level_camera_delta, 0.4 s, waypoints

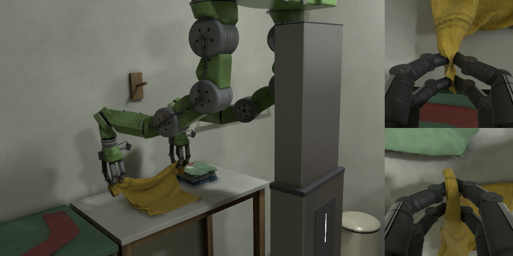R -75 466 1532, -2 100 2, 64 3 -77, 0, tips 18 -1 144, 18 9 149, -18 7 148, -18 -7 148. L -322 465 1328, 4 100 7, 64 3 -76, 0, tips 18 9 144, 18 -5 143, -18 -3 141, -18 9 146. Base. Camera 579, -1 20 98, 100 4 0

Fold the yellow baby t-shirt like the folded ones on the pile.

R481524524500500500500t501526481i500451460m500453462r500547462 L481524524504500496500t500474484i500533477m500531478r500461471
